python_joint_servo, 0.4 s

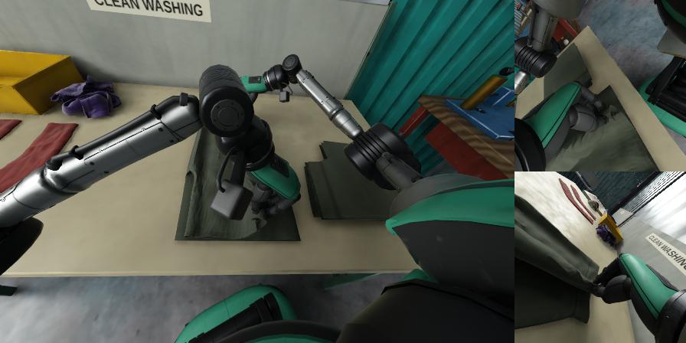R joints 70 40 -40 59 101 -65 -70, 693 -245 886, 31 23 -92, 37 87 33, 0, tips 14 36 125, 21 51 126, 2 50 126, -12 47 122, -28 49 110. L joints 82 5 -69 111 83 -89 -13, 284 -139 921, 7 18 -98, 39 90 19, 0, tips 15 -35 125, 23 -51 126, 2 -50 127, -13 -47 122, -28 -49 109. Torso joints 185. Base. Head -26 40. Camera 161 -37 1224, 55 -33 -77, -43 -90 9
right.servo_j([1.225, 0.694, -0.691, 1.033, 1.761, -1.132, -1.228])
right.gripper.move(0.000)
right.move_thumb(0.014, 0.036, 0.125)
right.move_index(0.021, 0.051, 0.126)
right.move_middle(0.002, 0.050, 0.126)
right.move_ring(-0.012, 0.047, 0.122)
right.move_little(-0.028, 0.049, 0.110)
left.servo_j([1.423, 0.082, -1.212, 1.933, 1.447, -1.548, -0.220])
left.gripper.move(0.000)
left.move_thumb(0.015, -0.035, 0.125)
left.move_index(0.023, -0.051, 0.126)
left.move_middle(0.002, -0.050, 0.127)
left.move_ring(-0.013, -0.047, 0.122)
left.move_little(-0.028, -0.049, 0.109)
torso.move(0.185)
base.move(0.000, 0.000, 0.000)
head.move(-0.451, 0.700)

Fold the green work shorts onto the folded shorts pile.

right.servo_j([1.169, 0.684, -0.637, 0.979, 1.833, -1.141, -1.348])
right.move_thumb(0.020, 0.078, 0.103)
right.move_index(0.019, 0.026, 0.114)
right.move_middle(0.005, 0.038, 0.119)
right.move_ring(-0.012, 0.046, 0.122)
right.move_little(-0.028, 0.050, 0.110)
left.servo_j([1.408, 0.000, -1.316, 1.870, 1.363, -1.520, -0.195])
left.move_thumb(0.018, -0.060, 0.116)
left.move_index(0.020, -0.040, 0.121)
left.move_middle(0.004, -0.041, 0.122)
